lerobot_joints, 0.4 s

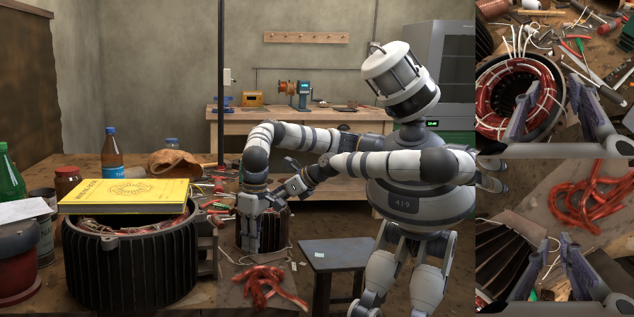R joints 132 33 70 71 106 84 -63, 540 -226 66, 0 0 -100, 99 14 0, 18. L joints 128 -11 80 87 -102 -30 -148, 357 -308 116, 13 -77 -62, -98 -17 1, 48. Torso joints 351. Camera 1278 365 532, -73 -64 -24, -66 75 1
{"right_j1.pos": 132.1, "right_j2.pos": 32.9, "right_j3.pos": 70.1, "right_j4.pos": 70.8, "right_j5.pos": 106.1, "right_j6.pos": 84.1, "right_j7.pos": -63.1, "right_grip.pos": 15, "left_j1.pos": 127.8, "left_j2.pos": -11.3, "left_j3.pos": 80.1, "left_j4.pos": 86.8, "left_j5.pos": -101.9, "left_j6.pos": -30.3, "left_j7.pos": -148.2, "left_grip.pos": 40, "t1.pos": 350.7}

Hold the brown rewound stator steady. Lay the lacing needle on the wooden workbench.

{"right_j1.pos": 129.7, "right_j2.pos": 32.9, "right_j3.pos": 71.8, "right_j4.pos": 67.9, "right_j5.pos": 104.5, "right_j6.pos": 84.3, "right_j7.pos": -94.0, "right_grip.pos": 15, "left_j1.pos": 127.9, "left_j2.pos": -11.2, "left_j3.pos": 79.9, "left_j4.pos": 87.1, "left_j5.pos": -103.1, "left_j6.pos": -30.0, "left_j7.pos": -147.6, "left_grip.pos": 33, "t1.pos": 350.8}
